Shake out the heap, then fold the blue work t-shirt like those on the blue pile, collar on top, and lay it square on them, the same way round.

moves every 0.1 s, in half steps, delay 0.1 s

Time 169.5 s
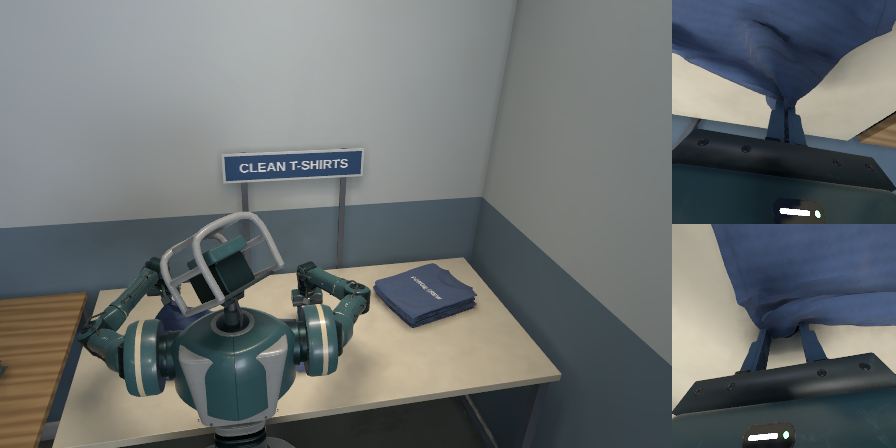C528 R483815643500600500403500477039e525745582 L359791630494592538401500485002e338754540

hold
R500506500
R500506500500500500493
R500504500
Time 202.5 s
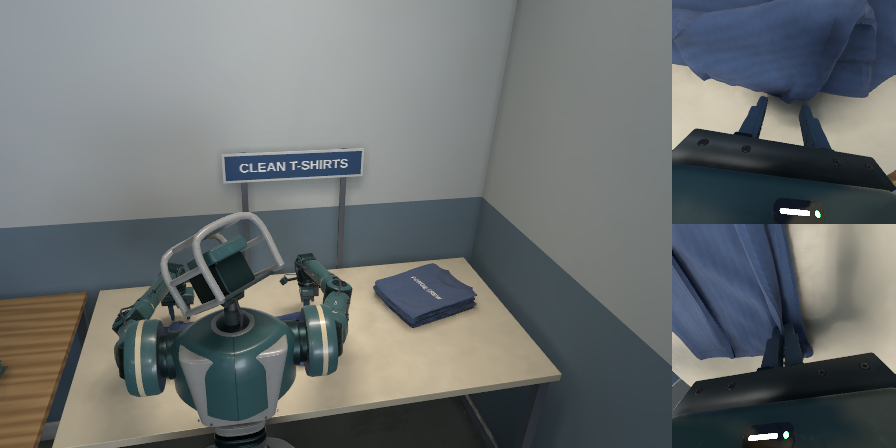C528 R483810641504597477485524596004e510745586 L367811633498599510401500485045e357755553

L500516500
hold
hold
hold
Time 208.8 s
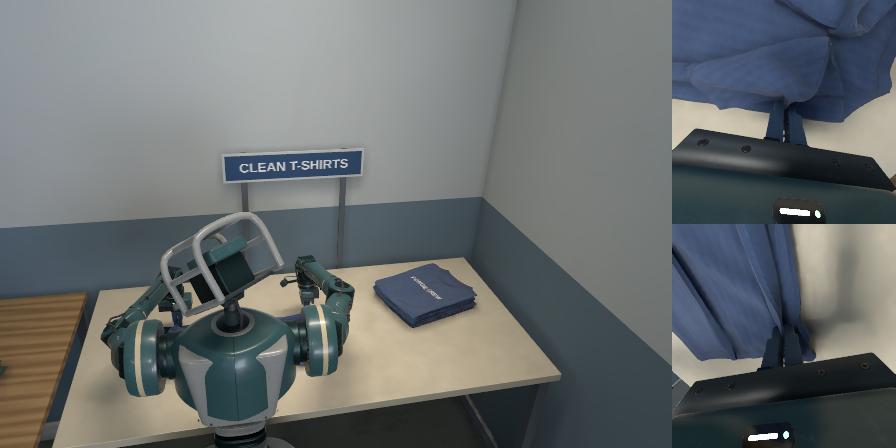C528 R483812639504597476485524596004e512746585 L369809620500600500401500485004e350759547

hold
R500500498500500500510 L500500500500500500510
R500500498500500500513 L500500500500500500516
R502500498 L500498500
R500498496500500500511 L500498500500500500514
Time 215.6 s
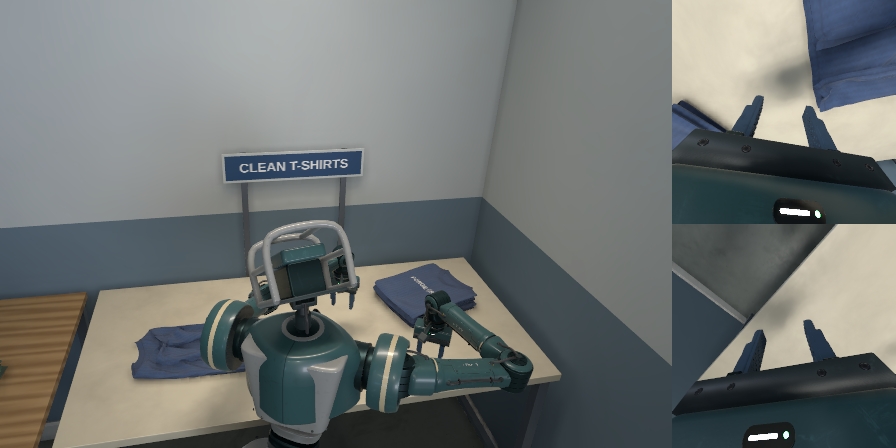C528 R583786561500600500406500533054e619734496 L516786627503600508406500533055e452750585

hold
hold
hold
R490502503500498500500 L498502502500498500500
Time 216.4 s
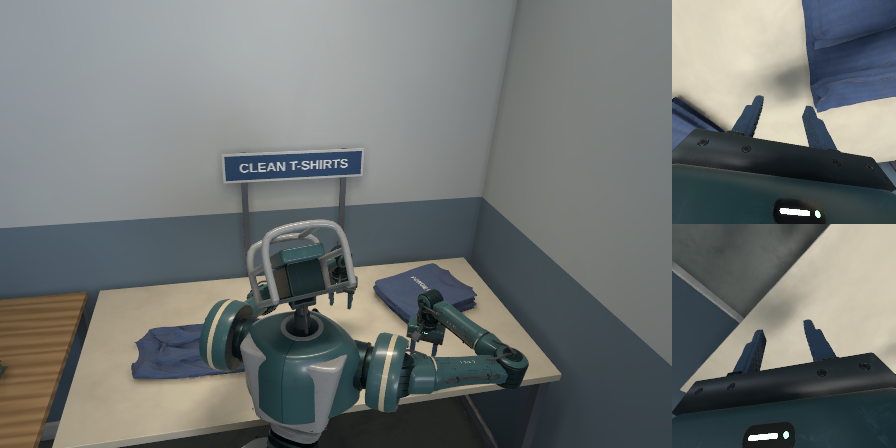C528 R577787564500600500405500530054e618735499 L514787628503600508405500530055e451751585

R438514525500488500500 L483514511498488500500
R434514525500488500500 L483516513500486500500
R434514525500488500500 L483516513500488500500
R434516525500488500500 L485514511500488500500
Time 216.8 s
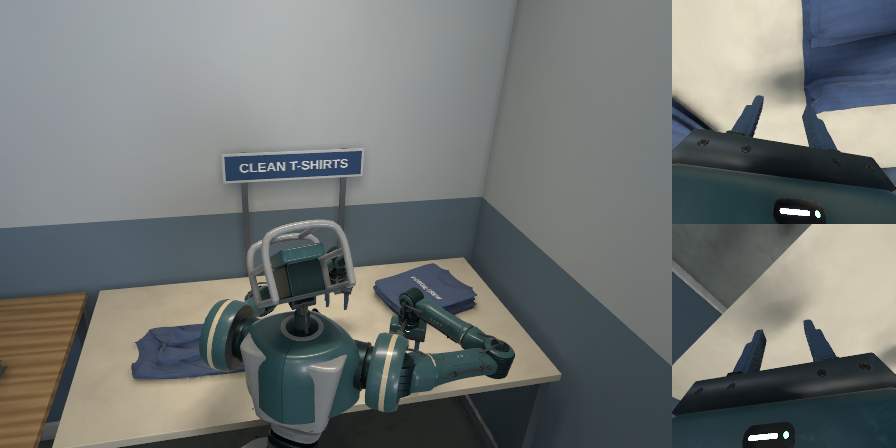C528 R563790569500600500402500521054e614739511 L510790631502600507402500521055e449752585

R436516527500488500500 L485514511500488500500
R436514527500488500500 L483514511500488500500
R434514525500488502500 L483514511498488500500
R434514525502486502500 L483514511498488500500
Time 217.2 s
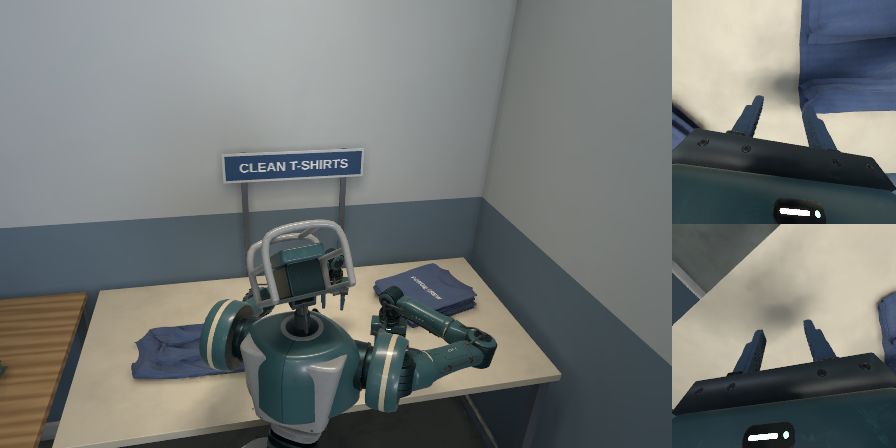C528 R549793575501600499401501512054e606742524 L507793633501600507401500512055e447753585

R436514525502486500500 L483514513500488500500
R436514527500488500500 L483514513500488500500
R434514527500488500500 L485514511500488500500
R434514525500488500500 L485516511500488500500
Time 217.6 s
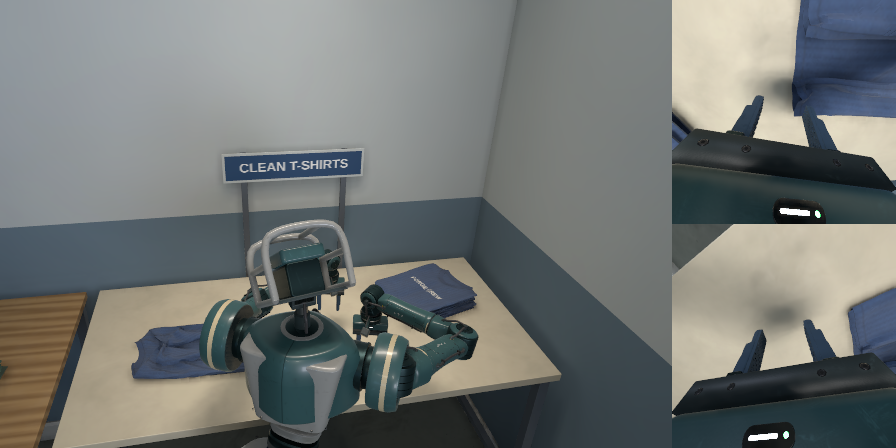C528 R535796581500600499400500502054e597745535 L503796636501600506400501503055e446754585

R436514525502488500500 L483514511500488500500
R436512525502488500500 L483514511498488500500
R436514525500488500500 L483514511498488500500
R436514527500488500500 L485514511500486500500
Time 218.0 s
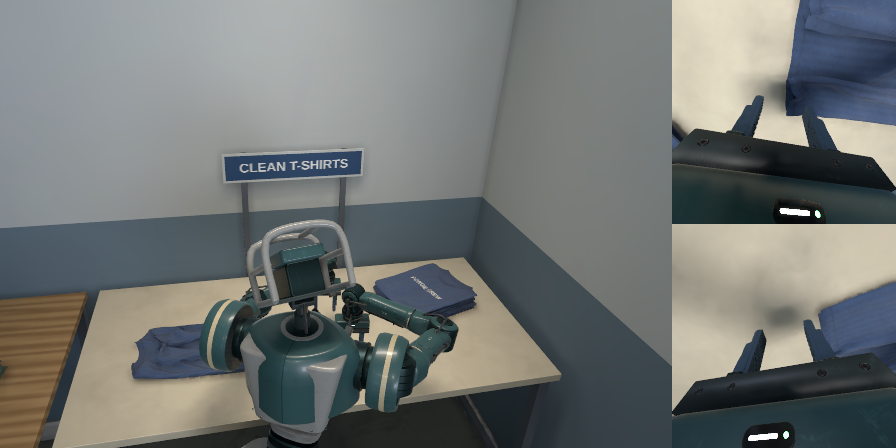C528 R521799586501600500400501493054e585746544 L500799638500600506400501494055e445755585

R436514525500488502500 L485514513500488500500
R442512524502488502500 L485514511500490500500
R450512518502490500500 L487512509500490500500
R463508515500494500500 L492508505500492500500
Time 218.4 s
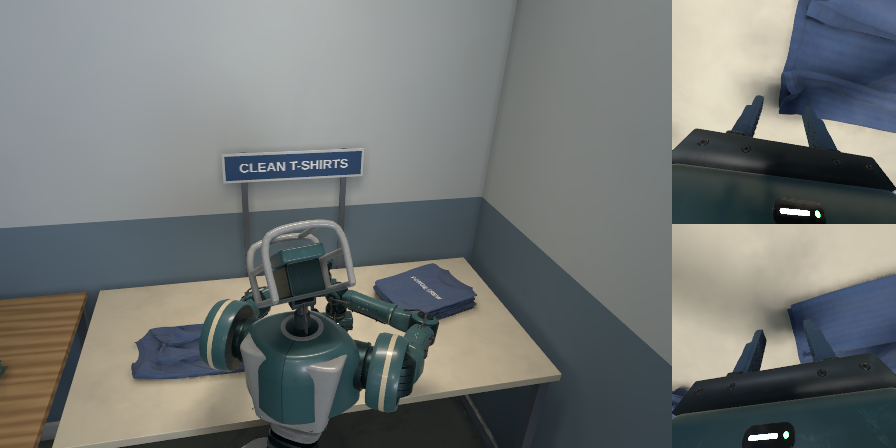C528 R508802592500600500401500484054e572747550 L497802640500600506401501485055e444756585

R473504510500496500500 L494504504
R486502505 L496502502500498500500
hold
hold
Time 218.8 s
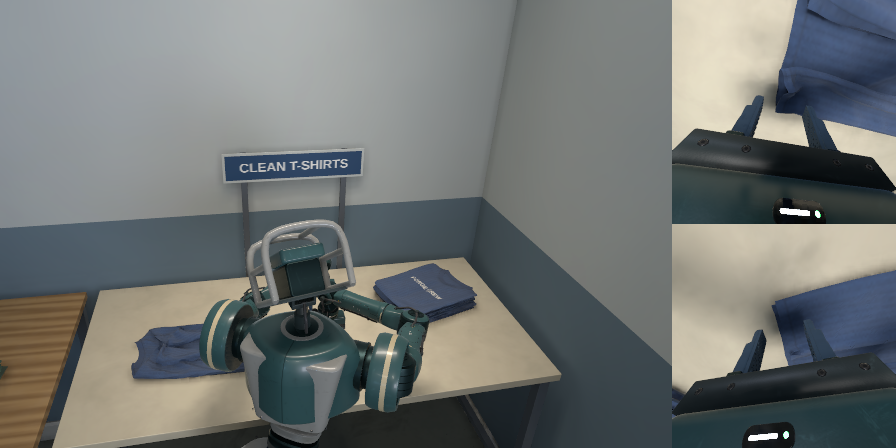C528 R503803593500600500402500482054e566747553 L495803641500600505402501482055e443756585

hold
R500504502 L500504500
R500510502 L500510500
R498518502 L498518498498500502500
R498522502 L498522496
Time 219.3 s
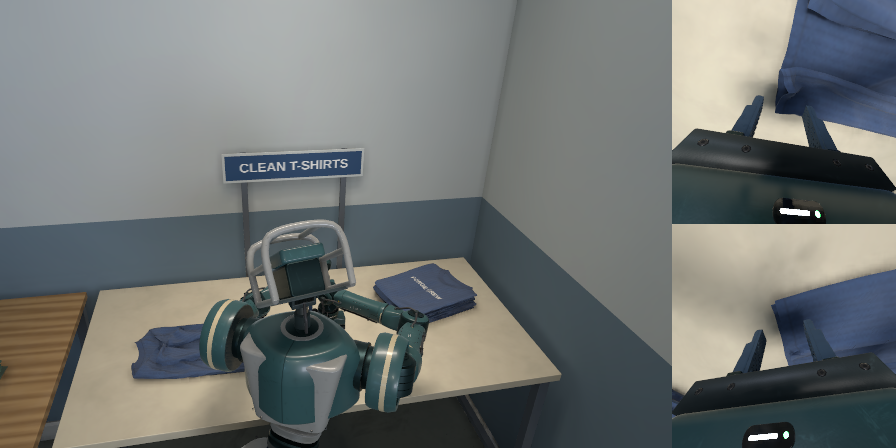C528 R503804594500600500402500482054e566748552 L495804641500600505402501482055e443757584

R498526504 L498526496
R496530504 L496528498
R496528504 L496528498498500500500
R496524504500498502500 L496524498
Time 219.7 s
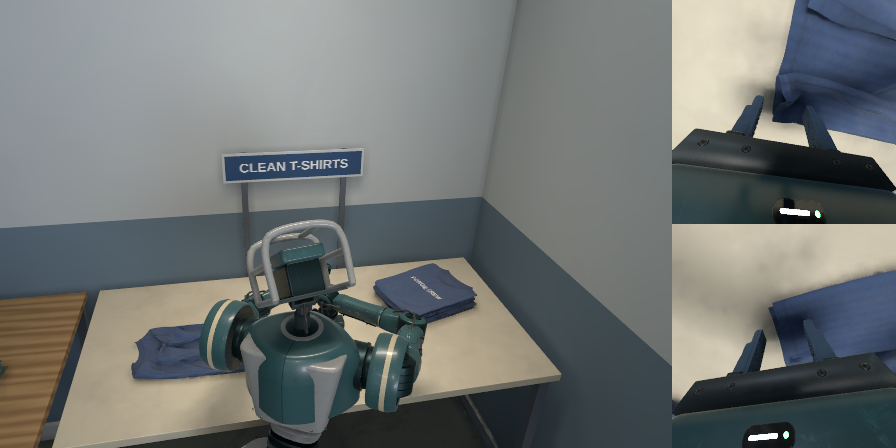C528 R502810594500600500402500482054e564750552 L495810640499600504402500482055e444759583

R498518502 L498518498
R500514500 L498512498
hold
hold
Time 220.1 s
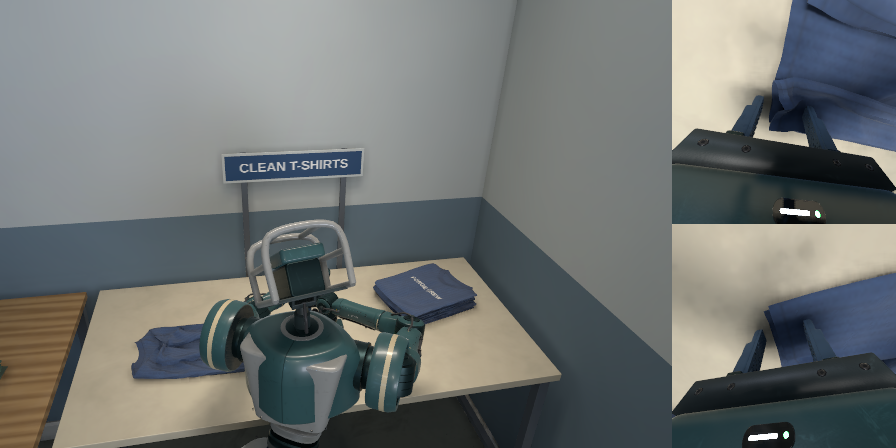C528 R501814595499600500402499481054e563752552 L494814640499600504402500482055e444760583

hold
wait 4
R500502502 L500502500
R500506502 L500506500
R500508500 L500508500
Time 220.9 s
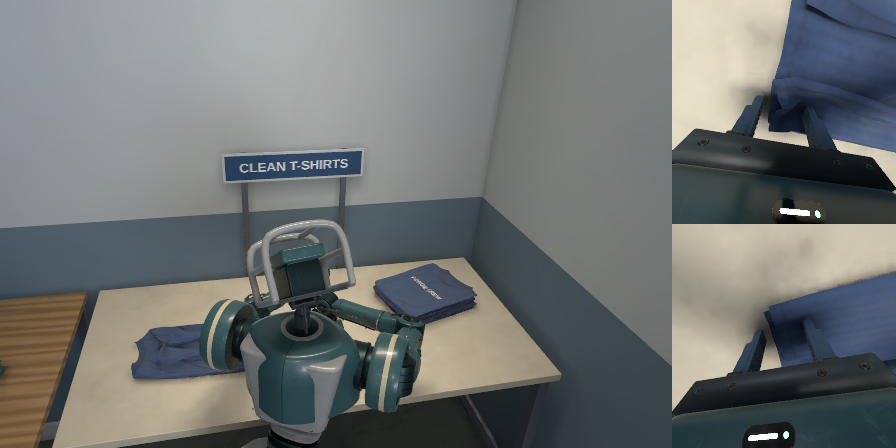C528 R501814595499600500402499481054e563752552 L494814640499600504402500482055e444760583

R500508500 L500508500
R500508500 L500508500
R500508500500500498494 L500508500498500500492
L500508500
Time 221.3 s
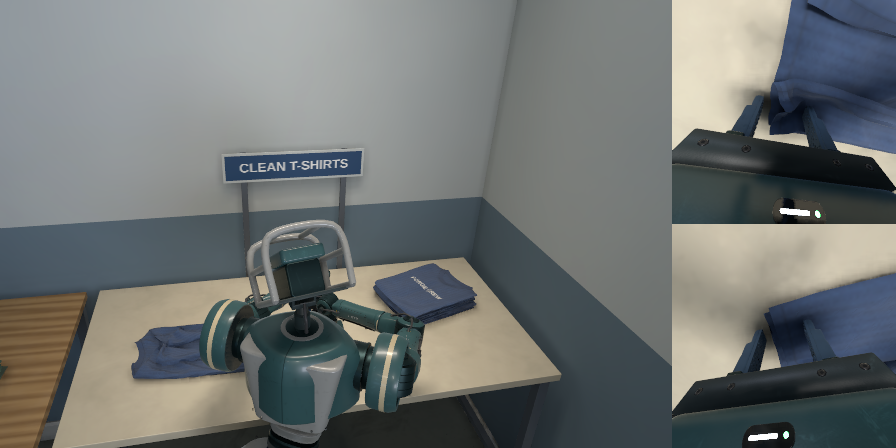C528 R501815595499600500402499481053e563752552 L494815640499600504402499482055e444761582

hold
L502508500500500498497
R502506500
hold
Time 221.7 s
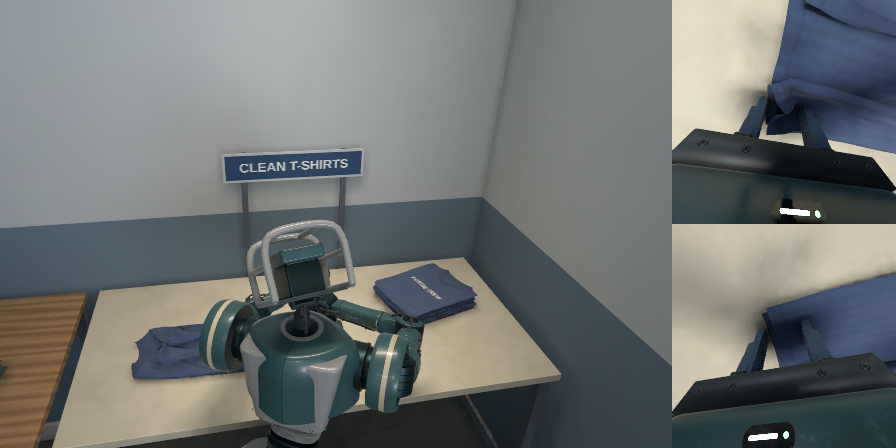C528 R501815595499600500402499481048e563752552 L494815640499600503402499482045e444760583

R504508500500500498492 L502508500500500498494
hold
R504506500
hold
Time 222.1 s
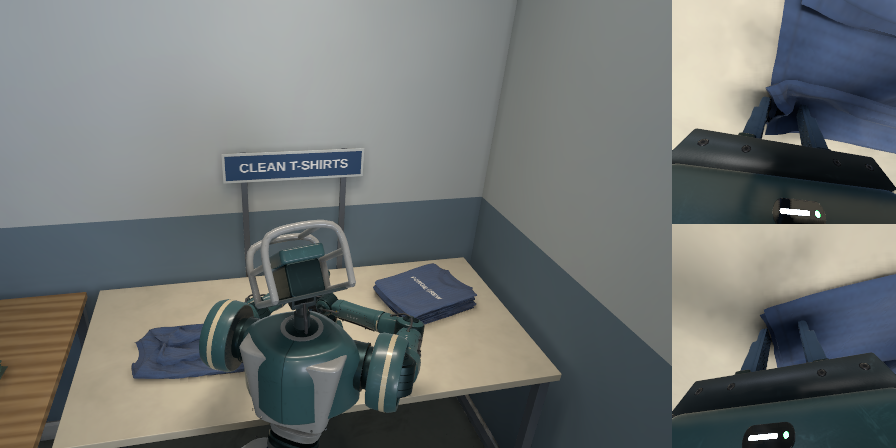C528 R501815595499600500402499481040e563752552 L494815640499600503402499482039e444761583

R504508500
hold
L502506500
hold
L502508500
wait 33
L502510500
L502508500
hold
hold
hold
hold
hold
hold
R504508500500502498490 L502508500500500500490
R504508500500502498490 L502508500500500500490
hold
R504508500498500498500
R504508500498500498493 L502508500500500498493
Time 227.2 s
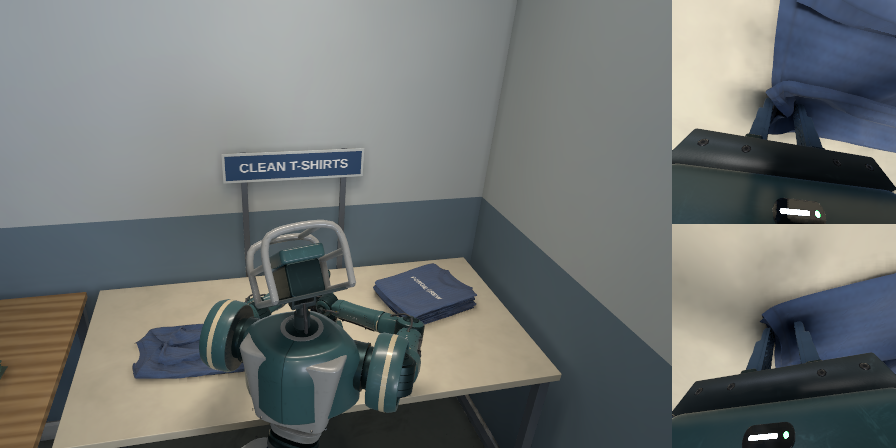C528 R501815595499600501402499481030e563752552 L494815640498600503402499482029e445760583

hold
hold
hold
R504508500500500498490 L502508500498500498492
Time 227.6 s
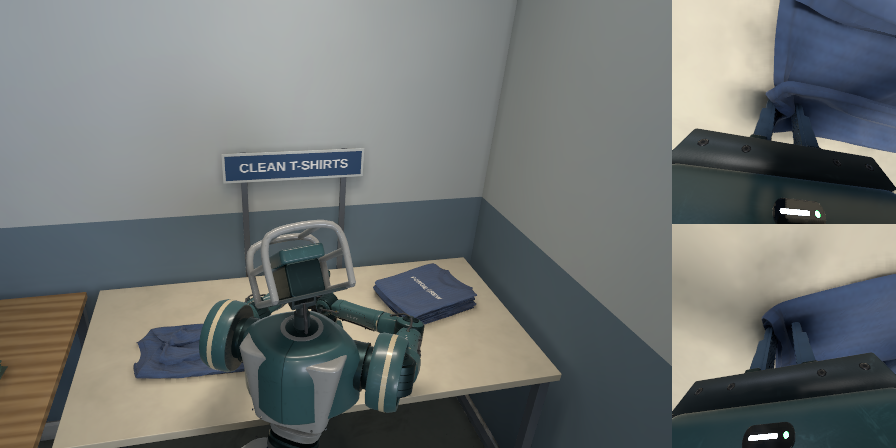C528 R501815595499600500402499481023e563752552 L494815640498600504402499482023e444761582

R504508500500500498490
hold
hold
R504508500498500498494 L502508500500500500492
hold
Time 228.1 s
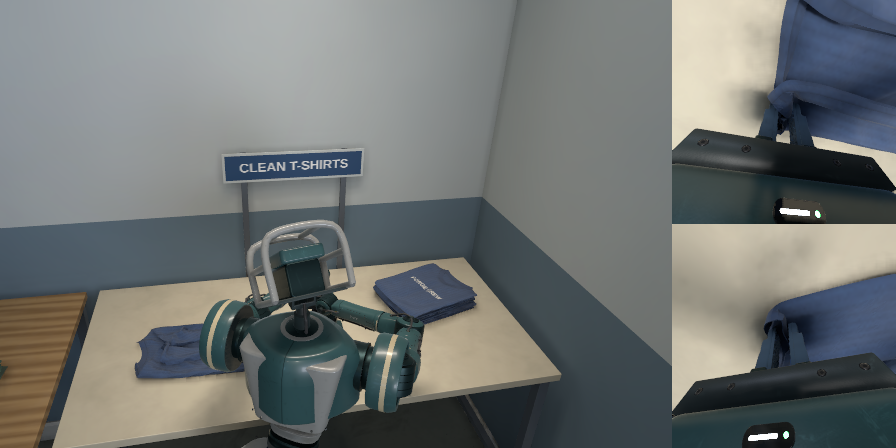C528 R501815595499600501402499481014e563752552 L494815640499600503402500482015e444760583

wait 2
L500510500
R502506498
hold
R502508500500500500500
L500508500
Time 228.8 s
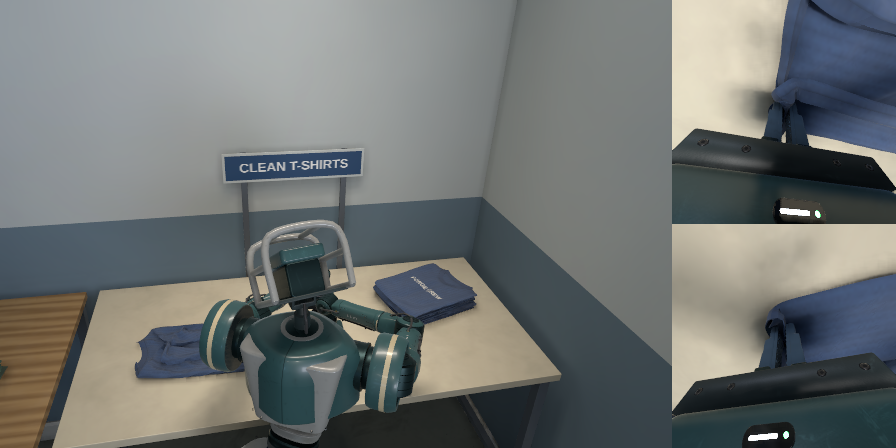C528 R501815595500600500402500481008e563752552 L494815640499600503402499482007e445760583

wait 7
L500510500
hold
hold
hold
L500508500
hold
hold
hold
hold
hold
hold
L498510500
hold
hold
hold
L500508500
hold
hold
hold
L500510500
hold
hold
hold
L500508500
hold
hold
hold
hold
hold
L498510500
hold
hold
hold
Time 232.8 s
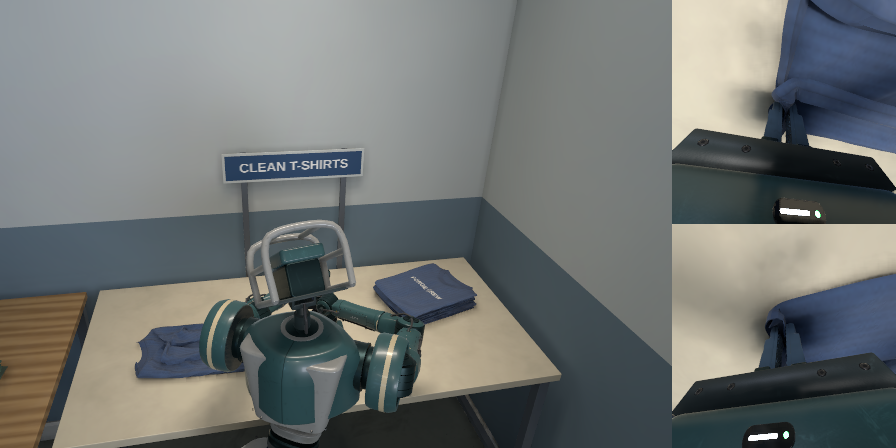C528 R501815595499600500402499481008e563752552 L494815640499600503402500482007e445760583

L500508500
hold
hold
L500510500
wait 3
R498500500 L496500500
R496490500 L494490500
R490474499 L488474499500500498495
R484460499500500498495 L484458499
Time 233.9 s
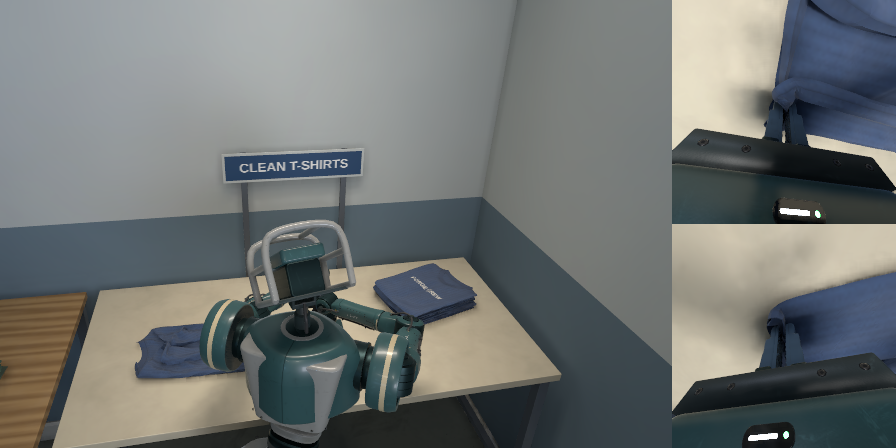C528 R501813595499600500402499481007e563752552 L494814640499600503402499482005e444761583

R480452498 L480450498
R476448498 L478448498
R474448498498502500500 L476448498
R470448498 L472448498500500498500
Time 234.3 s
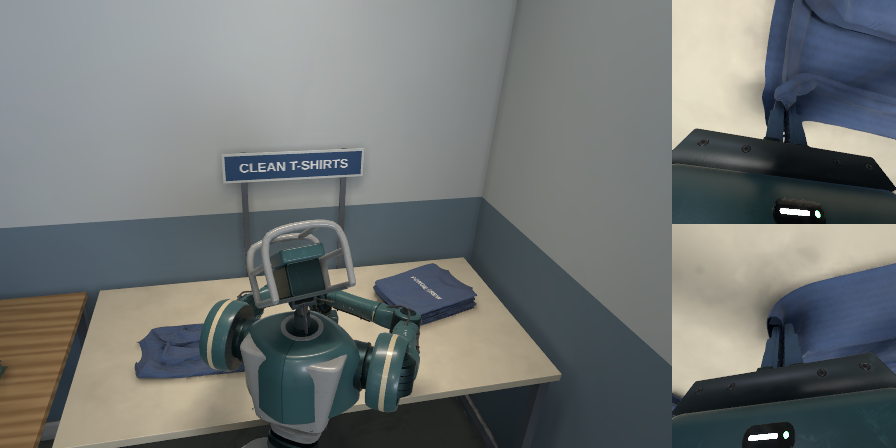C528 R496803595500600500402500481004e560747554 L489803639500600503402500482004e438759584

R468448498 L468448500498500496500
R466448497 L466448499496500494500
R464452499 L464450499496500494500
R460456499 L460454497498500496500
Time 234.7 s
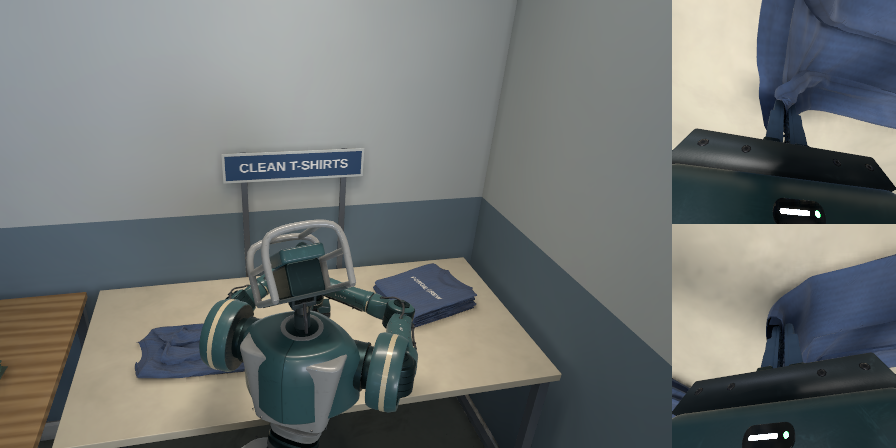C528 R489791594500600499402500482004e555741557 L482791639503600502402504481004e432757585

R458460497 L458460497498500494500e454482502
R456466497 L456466497499500492500e444476502
R452470496 L452470496501500492500e438474499
R450474496 L450474496501500492500e434474495
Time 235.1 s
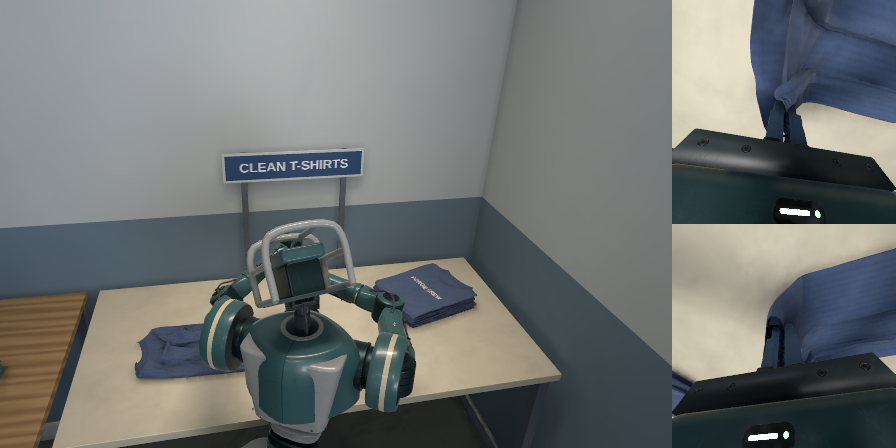C528 R480783594500600499402500482004e547736558 L473783639508600501402508481004e422753586

R452478496 L452478496501500492500e438476491
R456484495 L458484495500500494500e451486488
R466490495 L466488495500500496500
R476494498 L476494498500500496500
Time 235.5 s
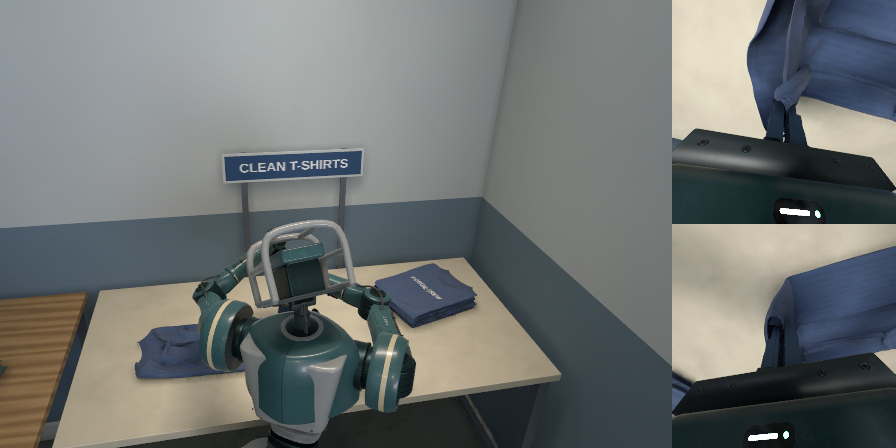C528 R470779593501600499402501482004e536733558 L463779638513599502403513481004e409748584

R488496501 L488498499
L496500500
hold
hold
hold
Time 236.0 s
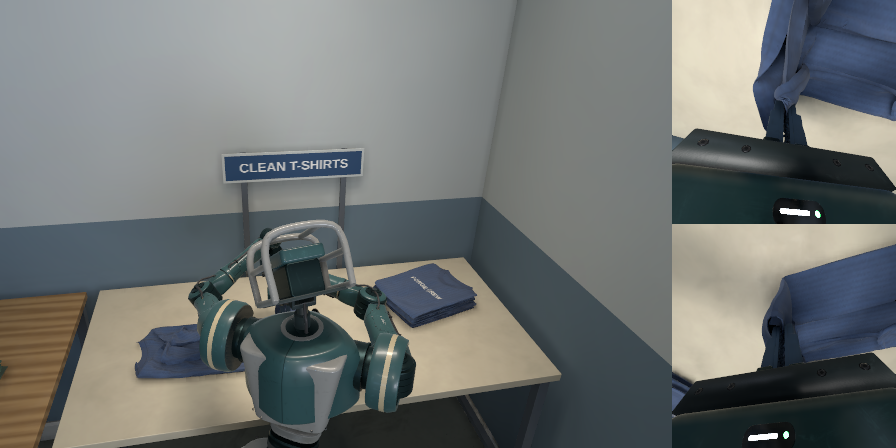C528 R467778593500600500402500482004e533732558 L460778638514599502403514481004e406748583

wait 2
B500501500
B498503500
B496507500
R498500498 B493512501
B490516501
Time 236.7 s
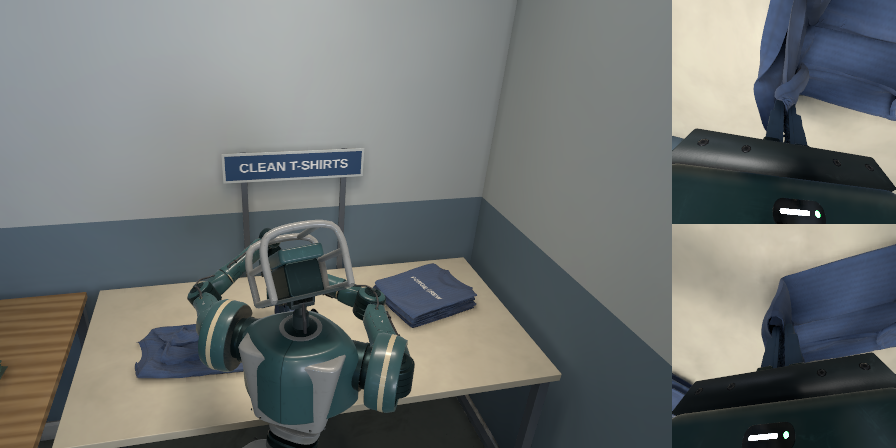C528 R466778592500600499402500482004e532732558 L459778637514599502403514481004e404748583

B488520500
B486523500
B484527501
B482530501
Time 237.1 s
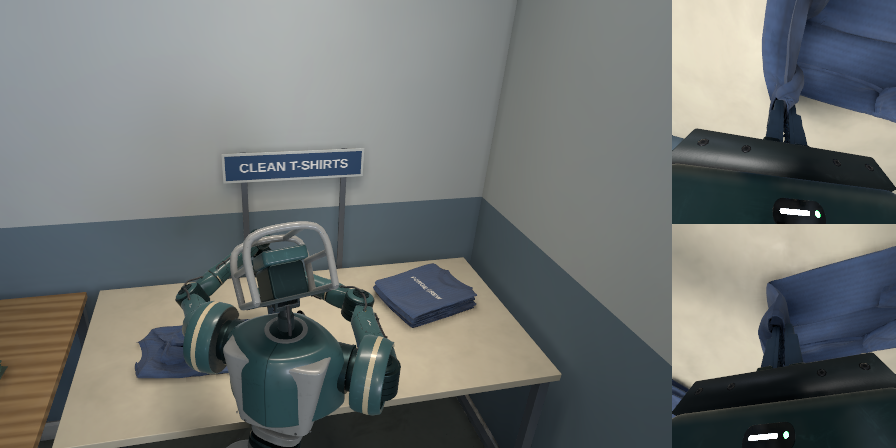C528 R456778590500600499402500482004e522732555 L449778635514599502403514481004e395748580

B481532501
B480534501
B479536501
B478537501
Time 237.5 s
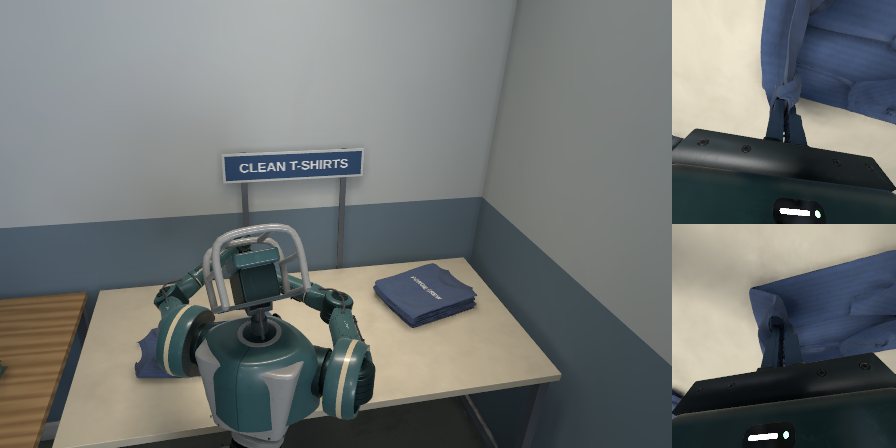C528 R440778586500600499402500481004e506732551 L433778631514599502403514481004e379748576

B477538501
B477538501
B478537501
B479536501
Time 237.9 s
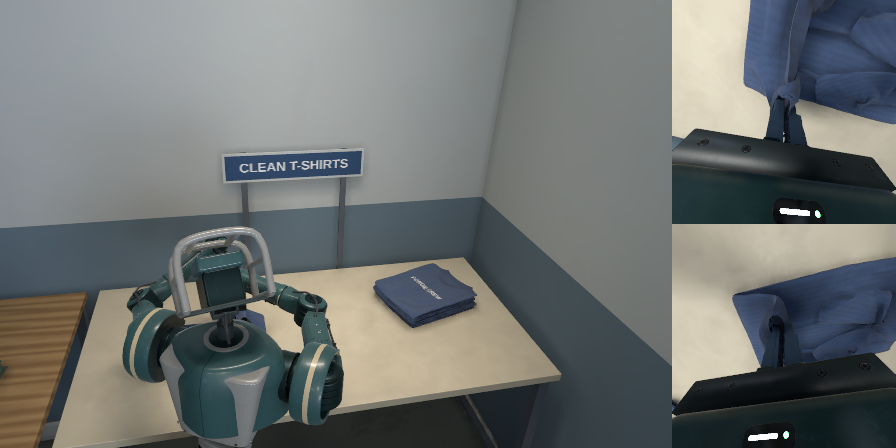C528 R421778581500600500402500481004e488732547 L414778626514599502403514481004e360748571

B480534501
B481532501
B482530501
B484527500
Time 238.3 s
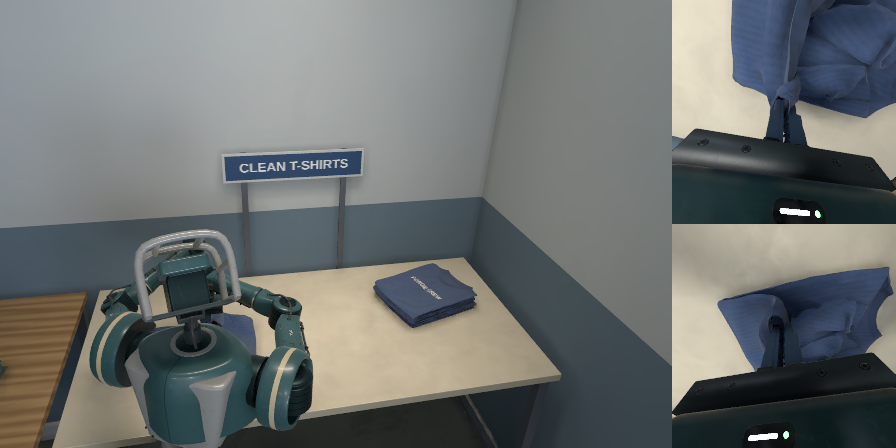C528 R404778576501600500402500481004e470732543 L396778621514599502403514480004e343748566

B486523500
B488520501
B490516501
B493512500
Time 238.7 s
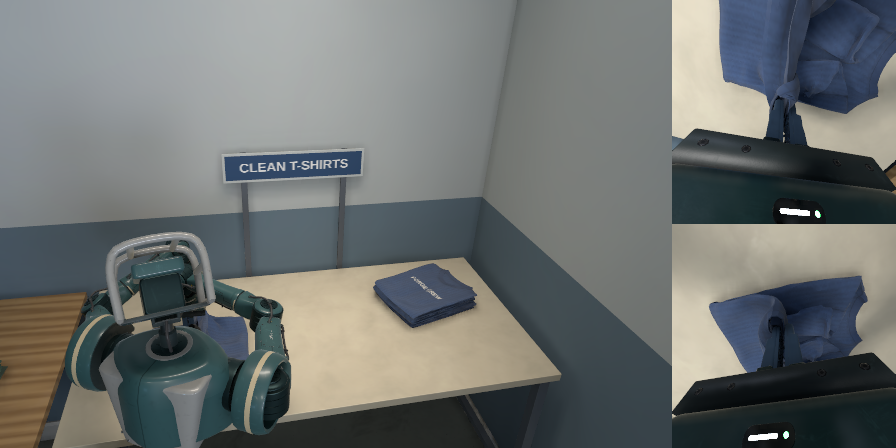C528 R392778573500600500402500481004e458732539 L384778618514599502403514480004e331748563

B496508500
hold
hold
hold
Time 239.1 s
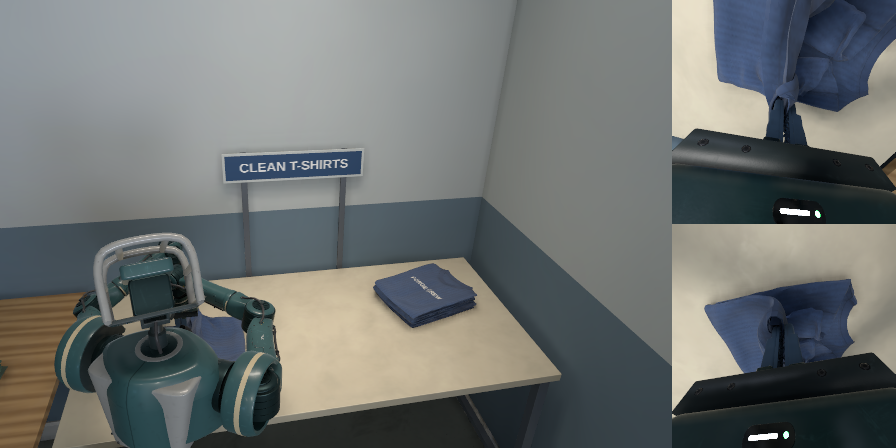C528 R388778572501600500402500481004e454732538 L380778617514599502403514480004e326748562

hold
hold
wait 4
R506500500 L508500501 B500501501
R516500501500502500500 L520500502500502500500 B499503504
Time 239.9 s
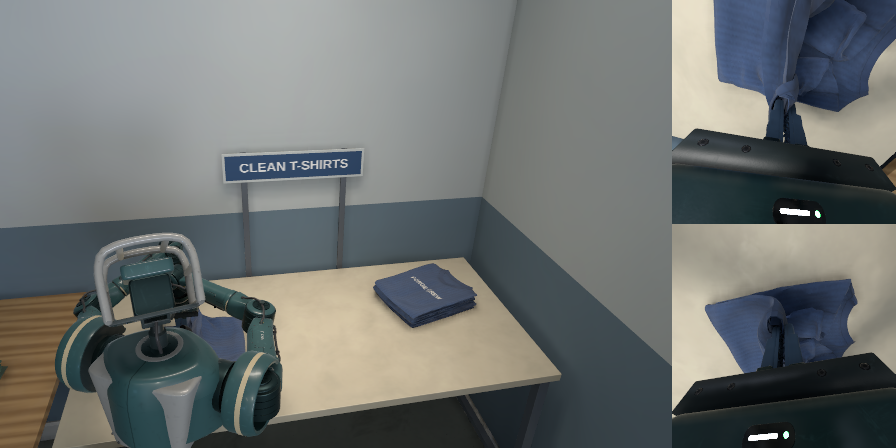C528 R388778572500600499402500481004e454732538 L380778617514599502403514480004e327748562

R526500504500504500500 L530500504500504500500 B498506508
R534500505500504500500 L540500505500504500500 B497509511
R540500503500506500500 L548500506500504498500 B496511513
R548500504500506500500 L558500506500506498500 B496512515
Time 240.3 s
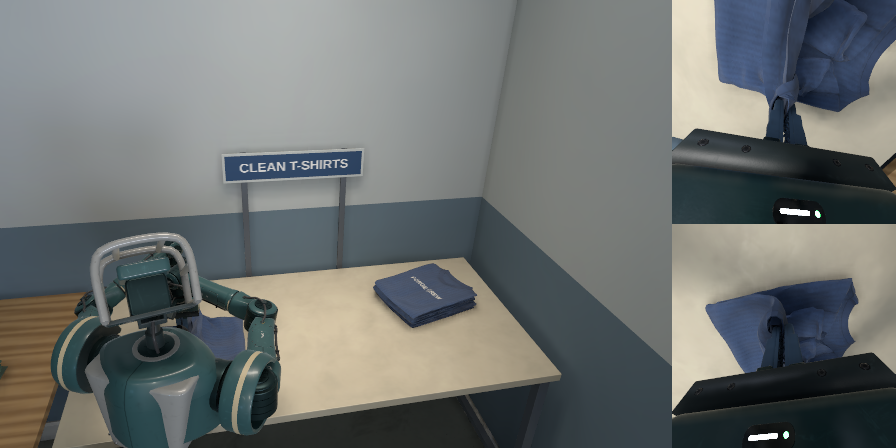C528 R388778572500600500402500481004e456732540 L381778617513599502403514480004e327748562

R552500506498506498500 L564500507502508500500 B496513517
R554500506498508498500 L566500507502508500500 B495514517
R552500506500508500500 L562500507500506500500 B495514517
R552498504500506500500 L560498507500506500500 B495513516
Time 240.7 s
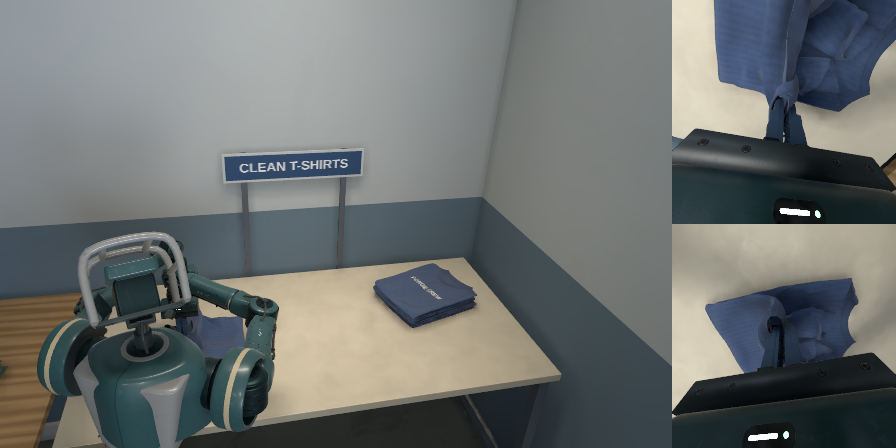C528 R388778572501600499402501481004e456733543 L381778617514599503403514480004e327747561

R548500504500506500500 L558500506500506500500 B496512515
R542500505 L550500506500506500500 B497511513
R532500504500504500500 L538500505 B497509511
R524500502 L528500504500502498500 B498506508
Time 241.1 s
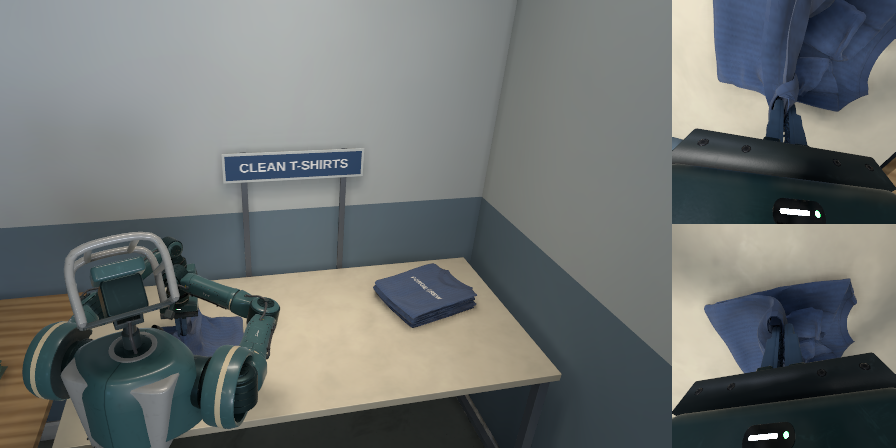C528 R388778572500600500402500481004e457734544 L380778617513599502403514480004e327745560

R514500501 L516500501 B499503504
L508500501
hold
hold
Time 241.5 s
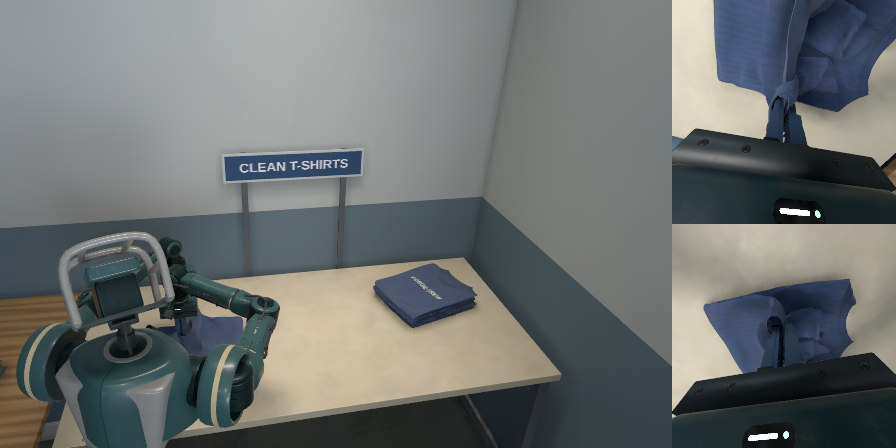C528 R387778572500600499402500480004e456734545 L380778617514599502403514480004e327745559

hold
L500500500
hold
R496504500 L496504500
R490508499 L490508501500500498500
R484516501500500498500 L484514503500500496500
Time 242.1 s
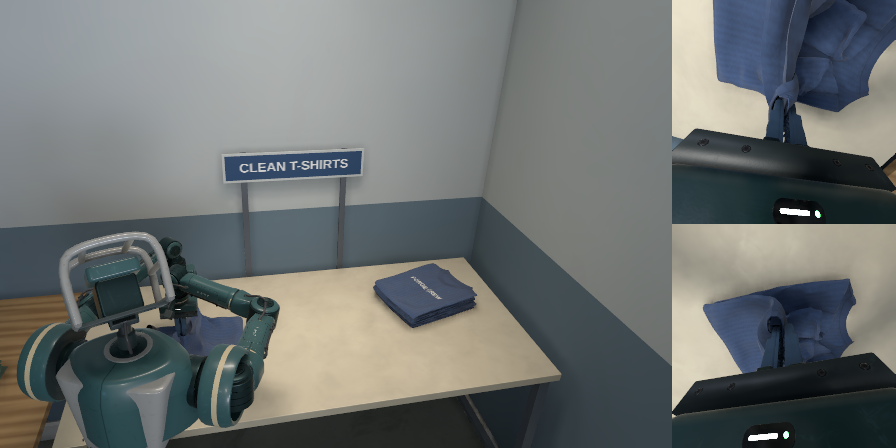C528 R387779572500600499402500480004e456734545 L380779617514599502403514480004e327745559

R478520502500500496500 L480520504500502494500
R472526502 L474526504502502494500
R468528500502502498500 L470528504503500492500
R468530500502502496500 L468532504501500492500
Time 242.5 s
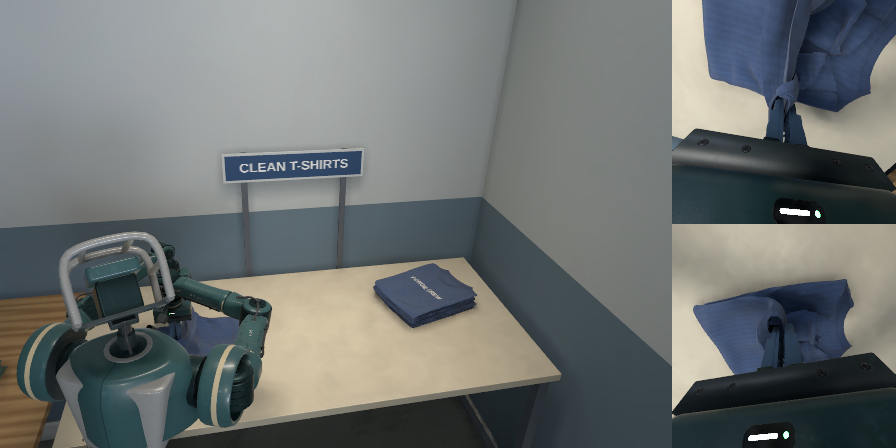C528 R382784573502600499402502480004e451735545 L374783618518598503404518481004e323748558

R468530500 L468532502501502492500
R468532498500500496500 L468532502503502492500
R468532498502500496500 L470530500503502492500
R468532498502500496500 L470530498501500492500
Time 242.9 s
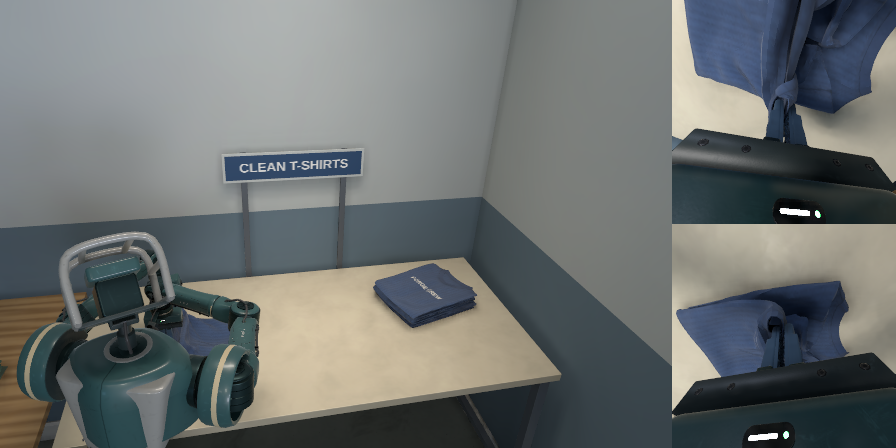C528 R375790572505600500402505481004e443738544 L368790619524597504405524482004e316753555

R468532498500500496500 L470532498501500490500
R468532498500500496500 L470532498503500488500
R470532496502500496500 L470532498503500490500
R474528496 L474530496501500490500
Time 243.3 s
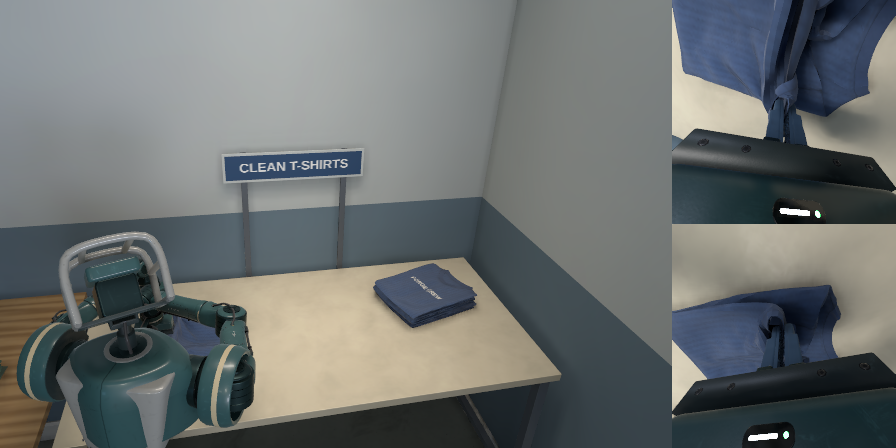C528 R368797572508600501402508481004e434740543 L361797618531595505407532483004e310757550

R476526496500500498500 L478526496501500492500
R480520498500500498500 L482520499500500494500
R486514499 L488514499500500494500
R494508500 L492508497
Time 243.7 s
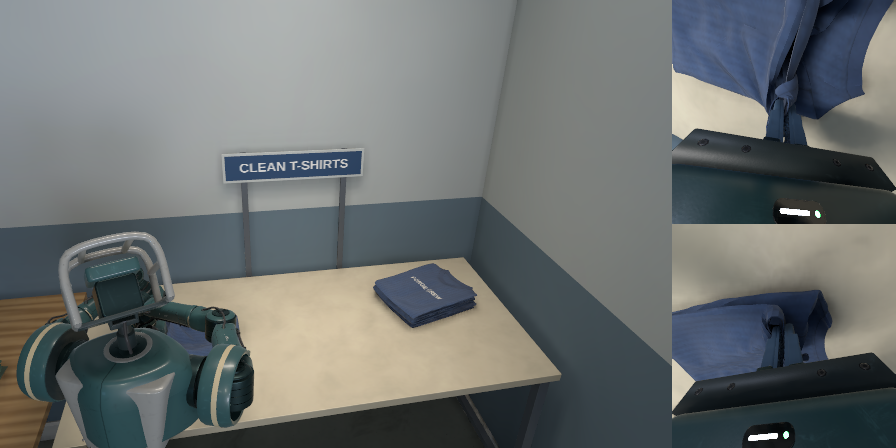C528 R363803571510600501402510481004e427742540 L357802617537593505409537483004e306761547

hold
L500500500
hold
R500500500500500498500
R500506500 L498506500502500496500
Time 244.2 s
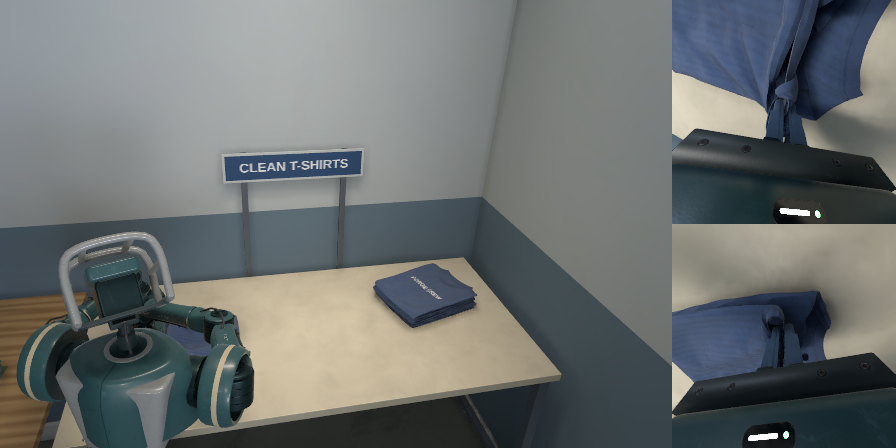C528 R362803571510600502402510481004e426742540 L356803617537593505409538483004e305761546

R498514498 L496514500503500490500
R496518496500502500500 L494520498503500486500
R496520496e494518494 L496518498503498486500
R498514498 L498512498503498490500
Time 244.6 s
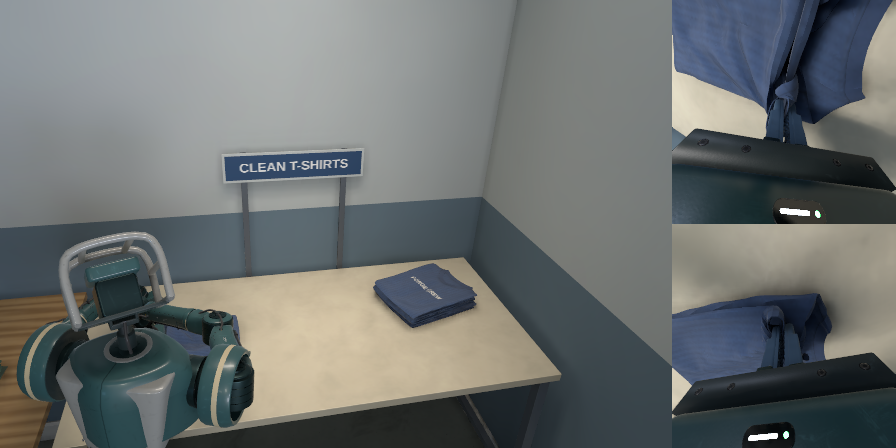C528 R362806571511599502402511482004e425743539 L355806617544590507412544483004e303763544

L500504500500500496500
hold
hold
R500500500500500500510 L498500500500500500510
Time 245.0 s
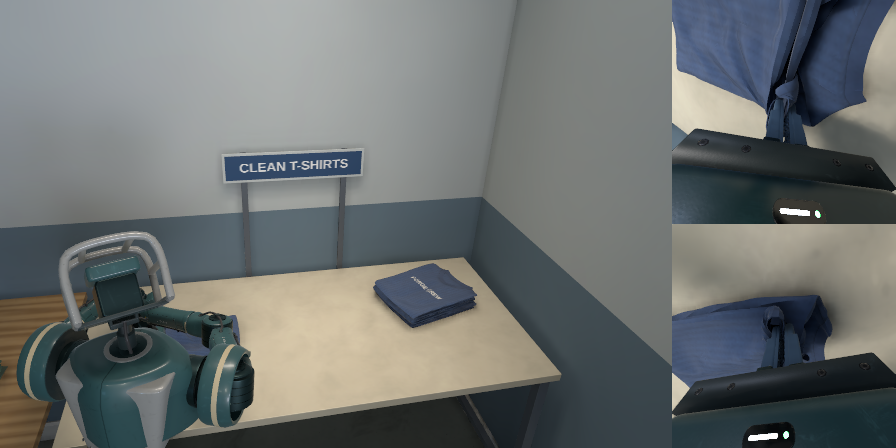C528 R362807570510599502402511482004e424745539 L355807617546588507413547483004e303765543

R500500500500500500504 L496500500500500500504
hold
hold
hold
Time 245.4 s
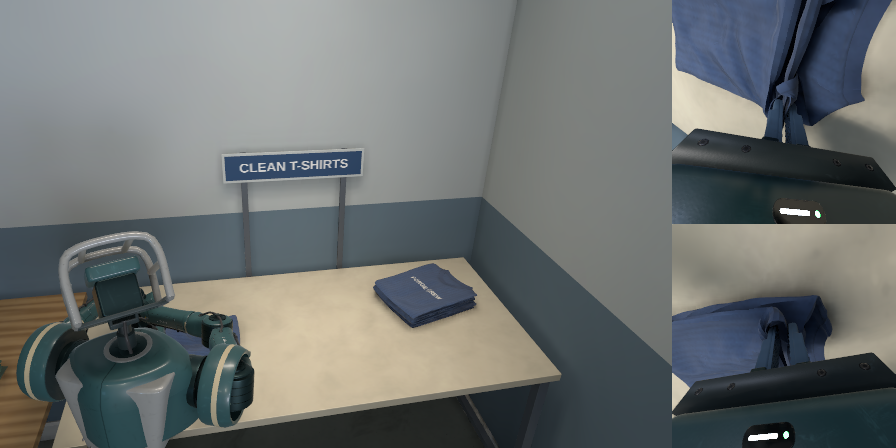C528 R362807570510599502402511482014e424745539 L355807617546588507413547483006e302765543

hold
hold
hold
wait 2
R492500499500500502513 L492500499500500500514
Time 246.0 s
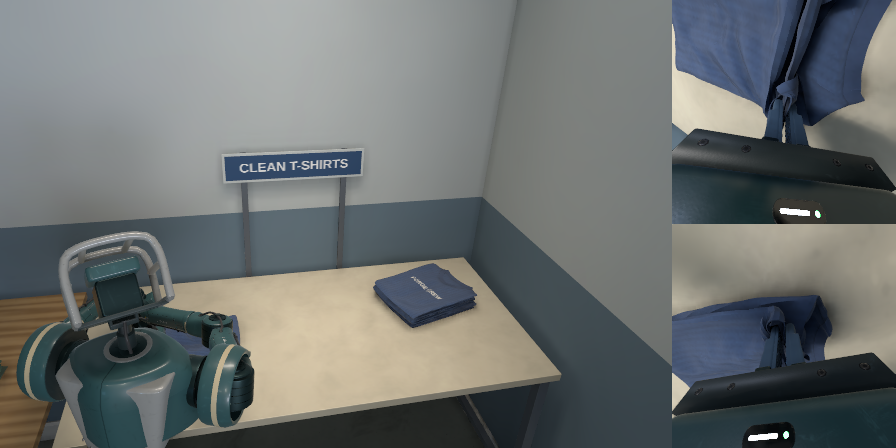C528 R362807570510599502402511482007e424745539 L355807617546588507413547483006e302765543

R484500499501500508500 L482500497
R472500496501500512500 L470498494
R466498493501500516500 L464496493
R462498493500500520500 L462494495
